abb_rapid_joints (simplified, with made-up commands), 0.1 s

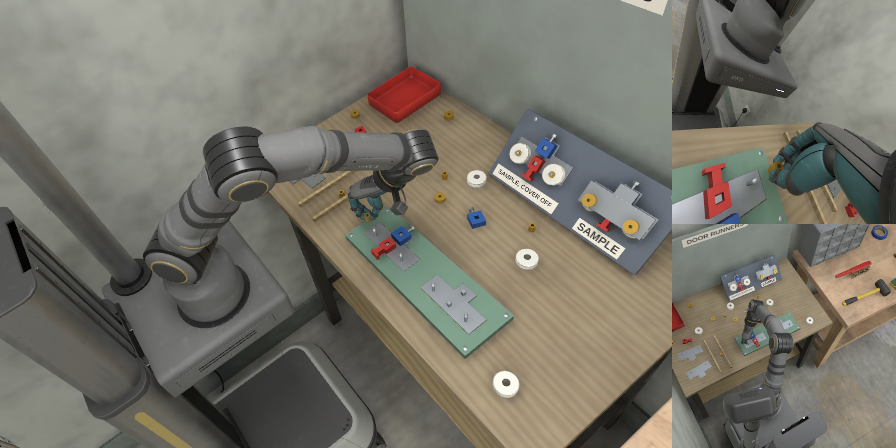R joints 49 35 35 95 6 82 -138, 399 -73 80, 0 0 -100, -53 85 0, 2, tips 12 32 104, 17 50 106, 4 44 103. Torso joints 542. Base. Camera 70 -662 891, 25 59 -77, 80 -57 -17
MoveAbsJ [48.5,35.4,35.3,95.1,5.5,82.5,-137.7], v10, fine, tool0;
g_MoveTo 2.5;
Set_thumb [12.2,31.8,103.6];
Set_index [17.1,50.0,105.7];
Set_middle [3.5,43.7,102.7];
Set_torso [542.3];
Set_base [0.0,0.0,0.0];

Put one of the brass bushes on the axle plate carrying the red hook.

MoveAbsJ [48.3,38.1,34.1,93.4,4.8,81.3,-137.6], v150, fine, tool0;
g_MoveTo 0.0;
Set_thumb [16.5,46.4,97.3];
Set_index [16.5,34.0,99.3];
Set_middle [3.5,44.7,102.7];
Set_base [-0.1,0.1,0.0];
